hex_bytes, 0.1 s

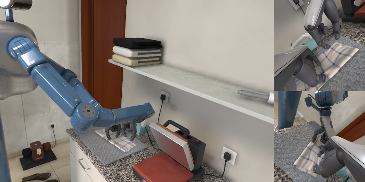R -1 778 1240, -1 100 1, -74 -1 67, 23, tips 21 35 177, 22 97 178, 9 62 105, -14 57 94, -30 56 85. L -116 826 1307, 3 100 2, -82 3 -58, 23, tips 22 -35 177, 22 -96 178, 9 -62 105, -14 -57 94, -30 -56 84. Camera 862, 2 33 94, 100 -7 0

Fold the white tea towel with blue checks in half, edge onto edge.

7FF800800800800800D498008008008008008008008008008008008008008008007FE7F87FB800800800F6080081B80B7F57DD80B7FA80181A8008058187FC800812
